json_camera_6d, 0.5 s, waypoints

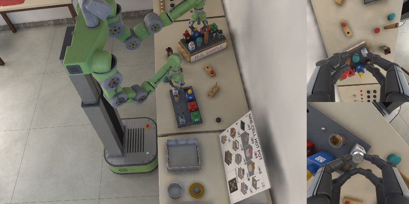R 158 -110 1924, 11 57 82, -68 -55 48, 25, tips 18 -20 146, 18 21 146, -18 6 141, -18 -6 141. L 296 -478 1883, 11 57 82, -99 -1 15, 42, tips 18 29 147, 18 -29 147, -18 -29 147, -18 29 147. Base. Camera 1612, -11 -57 -82
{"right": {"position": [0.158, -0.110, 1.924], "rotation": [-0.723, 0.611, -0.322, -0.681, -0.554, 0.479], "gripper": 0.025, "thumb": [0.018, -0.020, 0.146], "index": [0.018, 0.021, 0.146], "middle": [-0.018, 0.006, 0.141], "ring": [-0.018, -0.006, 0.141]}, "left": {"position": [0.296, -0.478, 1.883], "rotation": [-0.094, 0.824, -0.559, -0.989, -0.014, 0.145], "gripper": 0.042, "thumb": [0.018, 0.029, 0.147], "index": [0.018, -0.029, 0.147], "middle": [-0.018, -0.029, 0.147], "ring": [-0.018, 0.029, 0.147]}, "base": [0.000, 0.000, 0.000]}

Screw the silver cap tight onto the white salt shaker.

{"right": {"position": [0.163, -0.098, 1.916], "rotation": [-0.981, -0.067, 0.184, 0.159, -0.826, 0.541], "gripper": 0.011, "thumb": [0.018, -0.002, 0.139], "index": [0.018, -0.006, 0.135], "middle": [-0.018, -0.005, 0.136], "ring": [-0.018, 0.005, 0.136]}, "left": {"position": [0.295, -0.478, 1.883], "rotation": [-0.094, 0.824, -0.559, -0.989, -0.014, 0.146], "gripper": 0.042, "thumb": [0.018, 0.029, 0.147], "index": [0.018, -0.030, 0.147], "middle": [-0.018, -0.028, 0.147], "ring": [-0.018, 0.028, 0.147]}, "base": [0.000, 0.000, 0.000]}
